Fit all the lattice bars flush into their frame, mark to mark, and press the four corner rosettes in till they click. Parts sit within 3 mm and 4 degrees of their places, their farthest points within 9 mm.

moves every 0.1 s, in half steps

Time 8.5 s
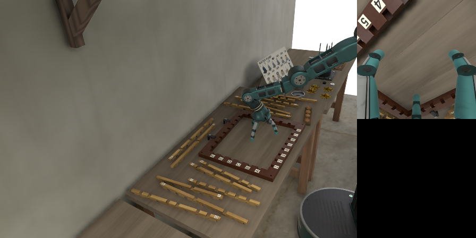C532 R588751594500600500403500525148t500416653i573542653m427542653e631669588

hold
R494500499502504502500t500506500i495497500m505497500
R486500500503510509500t500512500i490494500m510494500
R474500500504518513500t500511500i490494500m510494500
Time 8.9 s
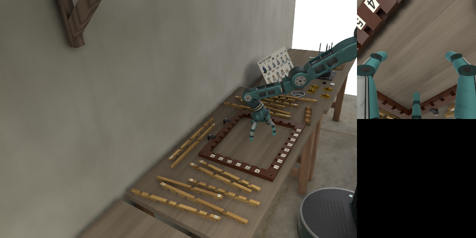C532 R586751594498600501404497528139t500422653i567539653m433539653e632670588

R467500503506526517500t500509500i491495500m509495500
R469498501506536515500t500506500i491495500m509495500
R482502499505546509500t500505500i491495500m509495500
R496500499500552500500t500505500i491495500m509495500
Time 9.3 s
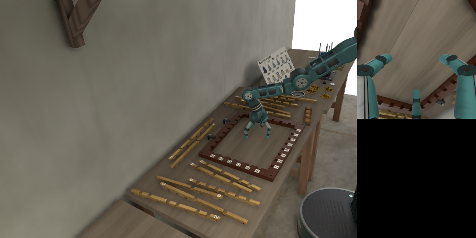C532 R581751594490599507417487554112t500433653i554531653m446531653e634672588

R512500500493554493500t500507500i491495500m509495500
R522500501487550490500t500508500i490494500m510494500
R526500502487544490500t500508500i490494500m510494500
R526500502491536493500t500508500i490494500m510494500
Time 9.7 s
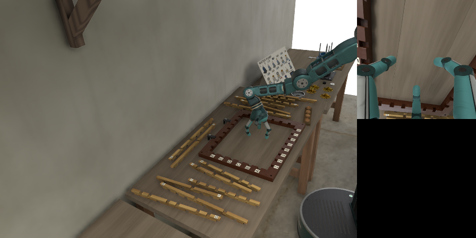C532 R585751594498600502439497579088t500443653i543525653m457525653e637675591

R524500500495526495500t500508500i490494500m510494500
R516500498496516497500t500508500i489494500m511494500
R509500497498508500500t500509500i489494500m511494500
Rt500512500i489493500m511493500
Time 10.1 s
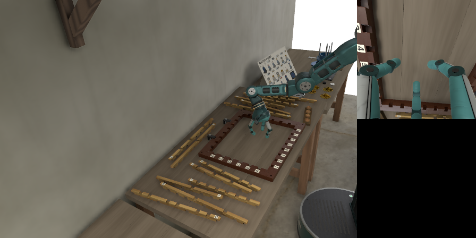C532 R588751594500600500448500585061t500454653i530518653m470518653e641680592

Rt500512500i490494500m510494500
Rt500513499i495497499m505497499
Rt500513499i497498499m503498499
Rt500507498i491495496m509495496 B500500501
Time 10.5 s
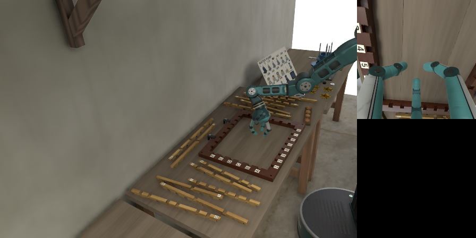C532 R588751594500600500448500585039t500470652i523513652m477513652e642680592

Rt500501500i499499500m501499500 B500500510
Rt500503501 B500500527
R498500498t500510497i490494496m510494496 B500500546
Rt500522491i475486485m525486485 B500500559
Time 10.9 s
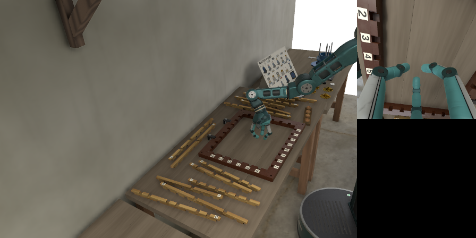C532 R587751582500600500441500580022t500477650i515509650m485509650e640680587

R499500496t500501500i501500500m499500500 B500500567
Rt500493504i512507506m488507506 B500500570
B500500567
B500500559
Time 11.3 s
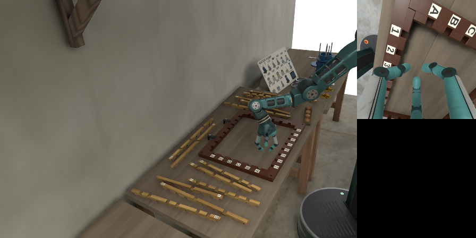C532 R587751556500600500426500567031t500475652i520512652m480512652e639680571

B500500545
B500500528
R500500502 B501500512
R499500504 B505500508
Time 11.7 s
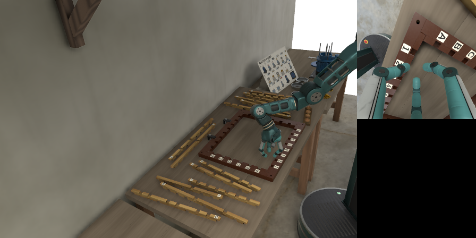C532 R589751546500600500421499562034t500475653i522512653m478512653e639680563

B511500516
B519500529
B527501541
R495502495 B534502552
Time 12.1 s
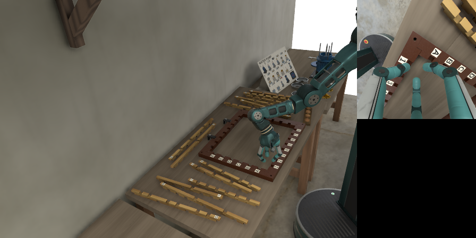C532 R583751534499600500416500555034t500475653i522512653m478513653e633680557

R497502493 B540502561
B545503567
B549503573
B552504579
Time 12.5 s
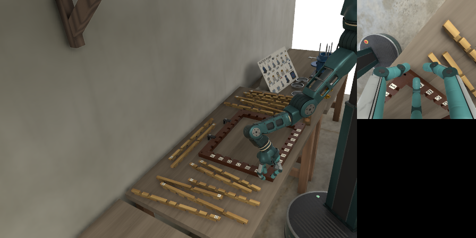C532 R575751503500600500407500537034t500475653i522512653m478513653e620680537

B554504582
B555504584
B555504582
B554504582
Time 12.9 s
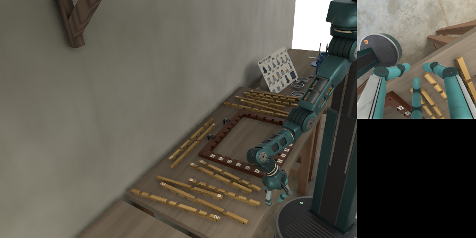C532 R573751465500600500401500514034t500475653i522512653m478513653e609680509

B552504579
B549504574
B545503566
B539503558
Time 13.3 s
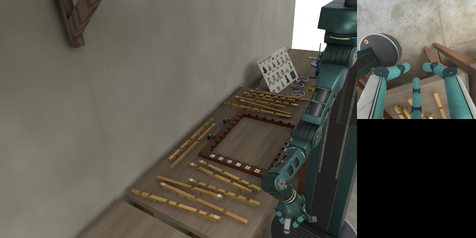C532 R578751436500600500400500495034t500475653i522512653m478513653e605680483

B533502548
B526502539
R501498504 B519501527
B511501517
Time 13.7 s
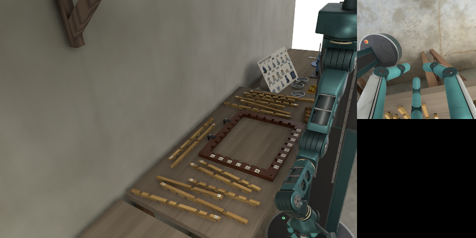C532 R584752417500600500401500483034t500475653i522512653m478513653e605680468

R497498506
hold
hold
R502498500
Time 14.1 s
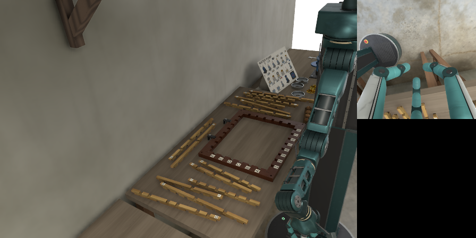C532 R584751418500600500402500482034t500475653i522512653m478513653e605680466

hold
hold
hold
hold
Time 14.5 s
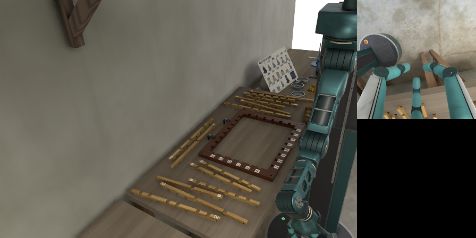C532 R584751417500600500402500482034t500475653i522512653m478513653e605680466

hold
R491500509500508500500 B500500500
R479500517500520498500
R468502527500532498500
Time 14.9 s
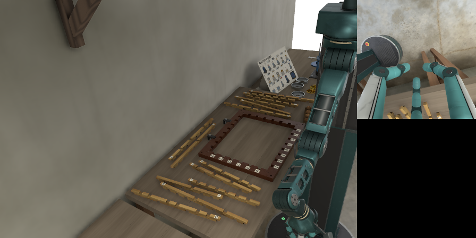C532 R581751419500600500400500491034t500475653i522512653m478513653e604681468

R458502536500540498500
R448500549500550498500
R440500560498558498500
R437502571498562498500
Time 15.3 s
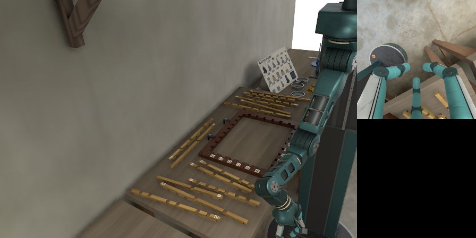C532 R570752430502600499404502528034t500475653i522512653m478513653e601686478

R437502581500564500500
R440502592502566500500
R443502597502566502500
R445502599502566502500
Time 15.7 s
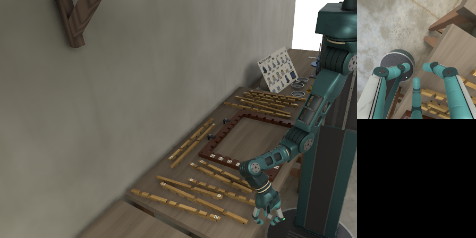C532 R558752448501600499427502568034t500475653i522512653m478513653e601692492

R444502601502566502500
R442502600502566500500
R441502596502564500500
R440502592502564502500
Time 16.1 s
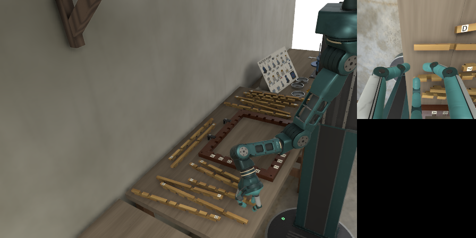C532 R546752469501600499465501594034t500475653i522512653m478513653e603696504

R438500588502566502500
R440502588500566500500
R440502588500566500500
R440502588502564500500
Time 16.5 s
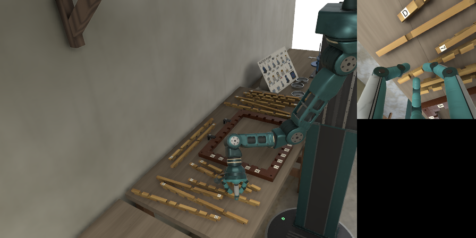C532 R534753487501600499512501599034t500475653i522512653m478513653e601696511

R442500588502562502500
R449504581502556502500
R459510569502546500500
R470522548502532500500
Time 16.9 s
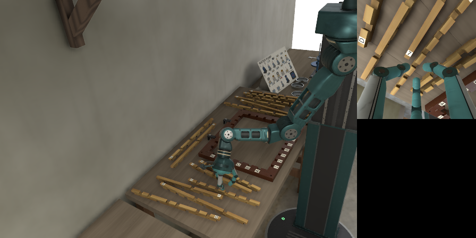C532 R524754502501600499547500588034t500475653i522513653m478513653e598695517

R482530528502520500500
R494524511
hold
hold
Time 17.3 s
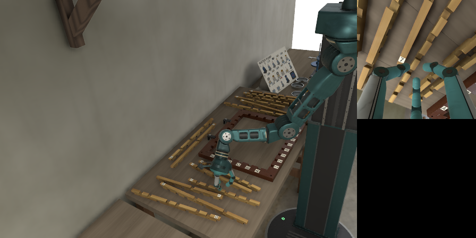C532 R522758505501600500552500585034t500475653i522513653m478513653e597694518

hold
R500500500
hold
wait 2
R500514500500502502500
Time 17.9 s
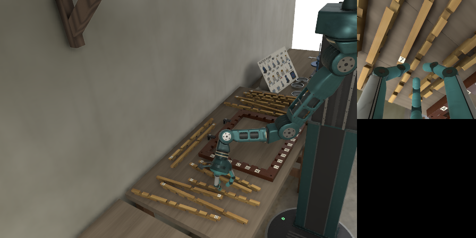C532 R522758505500600500552500585034t500475653i522513653m478513653e597694518

R502528500
R504536501
R500532500t500503500i497498500m503498500
R500524500t500505500i495497500m505497500
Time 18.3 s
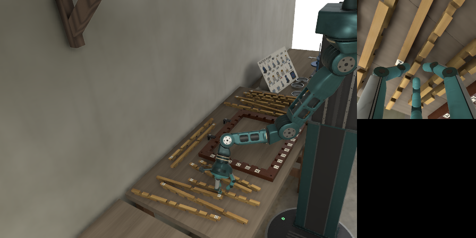C532 R522764505500600500553500585033t500475652i521512653m479512653e597694518

R500516500t500505500
R500508502t500505500i495497500m505497500
R500502502t500501500i495497500m505497500
Rt500506497i492495496m508495496
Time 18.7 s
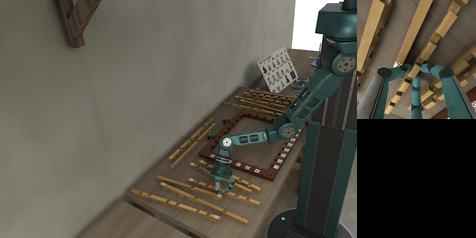C532 R522766505499600500553500585022t500479653i516509653m484509653e596693518

Rt500520490i477487485m523487485
R502500502t500532481i467481472m533481472
Rt500534478i466481469m534481469
Rt500536477i471483472m529483472
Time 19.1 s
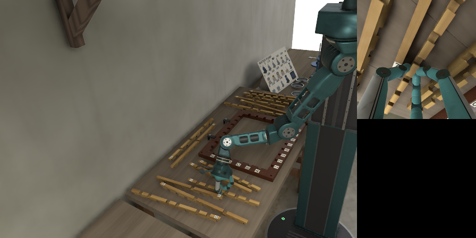C532 R522766505500600500553500585008t500477653i506503648m494503648e596694518

Ri473484474m527484474
hold
hold
R500482500
R500462502
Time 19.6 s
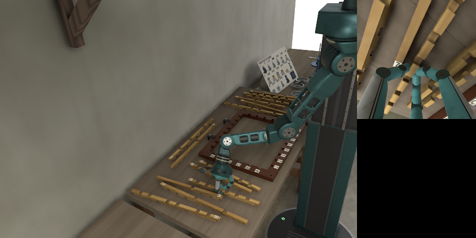C532 R522765505500600500553500585008t500477653i506503648m494503648e597694518

R501442508500494500500
R503436519500484498500
R502450539500466498500
R500474557502448498500
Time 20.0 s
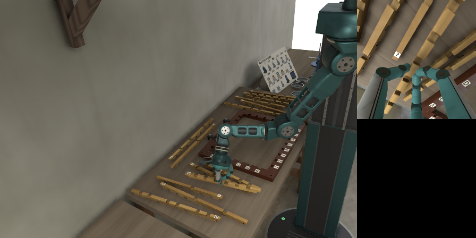C532 R523753511500600500538500592008t500477653i506503648m494503648e596693520

R500494569502436498500
R501498571502434498500
R503500571504434499500
R503498571506434501500
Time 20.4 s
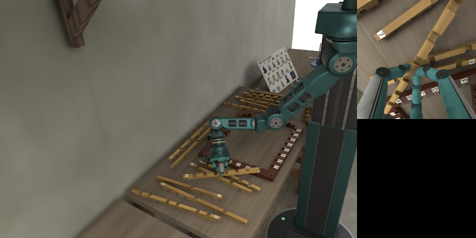C532 R523753526500600503492497600008t500477653i506503648m494503648e587686527

R502498569508434501500
R504498569510434501500
R504500567510434503500
R506500568509434505500
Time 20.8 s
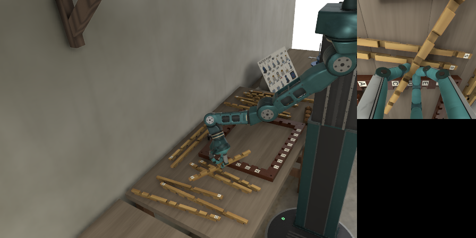C532 R524753538496600507453492588008t500477653i506503648m494503648e580678533

R508498568507434505500
R510498568507432505500
R512498569505432505500
R516500567504434503500
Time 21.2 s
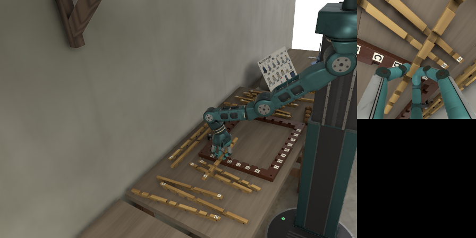C532 R525753553488599508419486557008t500477653i506503648m494503648e578674538

R520500566502434502500
R525500564500434500500
R533500562501434496500
R538498556501434494500
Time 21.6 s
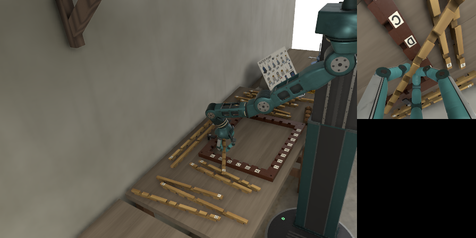C532 R531753568486599501401486508008t500477653i506503648m494503648e579674543

R549500552501434492500
R558500547501432492500
R567500540503434490500
R575500536505434491500
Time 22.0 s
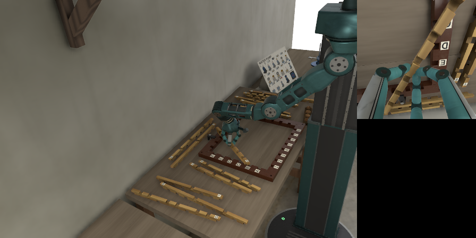C532 R542753576492600497406491468008t500477653i506503648m494503648e588682543

R585500527505434491500
R590500520508436489500
R587504515507444491500
R575510513507452493500
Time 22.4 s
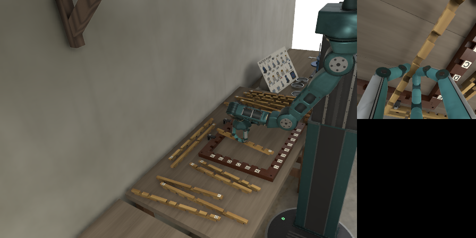C532 R562754581500600500431499427008t500477653i506503648m494503648e605696537

R551522508505466497500
R530532504502480498500
R512524502502492498500
hold
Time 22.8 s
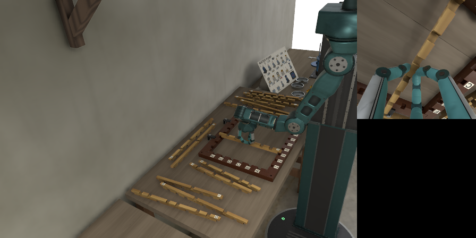C532 R567758583501600502441502419008t500477653i506503648m494503648e613700533

hold
R500500498500500500500
hold
hold
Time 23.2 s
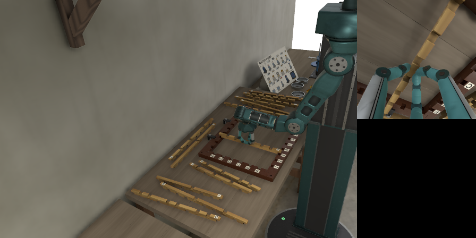C532 R568758582501600502442502419008t500477653i506503648m494503648e613700533

hold
R498504502500500498500
R498508502
R498514500502500498500
R500518498
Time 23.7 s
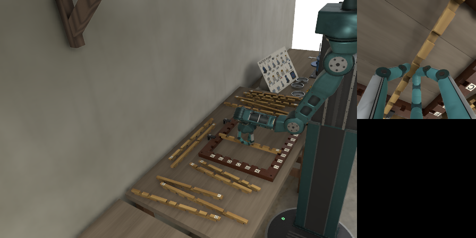C532 R567760583502600502441503419008t500477653i506503648m494503648e612700533

R500520500
R500520500
R500518500
R500518500
